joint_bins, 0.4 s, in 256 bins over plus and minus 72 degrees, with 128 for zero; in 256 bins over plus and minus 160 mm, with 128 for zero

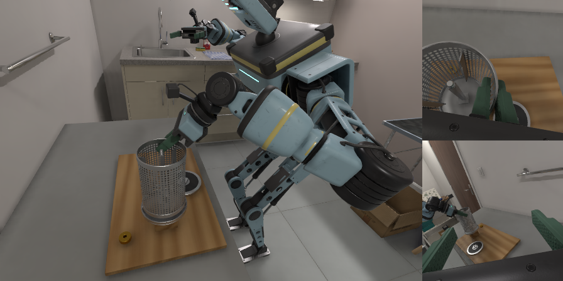R joints 106 114 -54 142 -14 22 -49, 372 -272 422, 65 76 -7, 75 -65 -9, 110. L joints 94 71 -50 126 -112 71 35, 534 302 233, 65 -21 -73, -30 -95 0, 8. Torso joints 364. Base. Camera 570 761 533, -28 -81 -52, -95 29 7

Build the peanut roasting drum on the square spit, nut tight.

128 128 128 128 128 128 128 255 127 128 128 129 126 128 129 0 128 128 128 128
